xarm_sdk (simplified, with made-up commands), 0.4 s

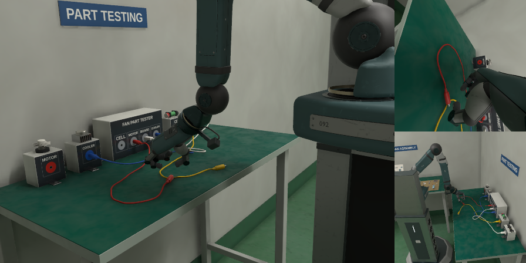R 166 -437 841, -34 -37 -86, 77 -64 -3, 18, tips 17 24 106, 17 70 108, 7 43 74. Base. Camera 734 239 1148, -69 -69 -24, -70 71 -3
arm.set_servo_cartesian([165.7, -437.0, 841.1, -177.7, 30.1, 51.2])
arm.set_gripper_position(162)
arm.move_thumb(17.3, 23.5, 106.4)
arm.move_index(17.2, 70.5, 107.9)
arm.move_middle(6.6, 43.1, 74.2)
base.move(0.0, 0.0, 0.0)

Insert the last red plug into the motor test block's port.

arm.set_servo_cartesian([163.9, -441.0, 809.5, -177.7, 30.1, 50.7])
arm.set_gripper_position(103)
arm.move_thumb(17.3, 27.0, 106.4)
arm.move_index(17.2, 66.9, 107.9)
arm.move_middle(5.6, 43.1, 74.2)
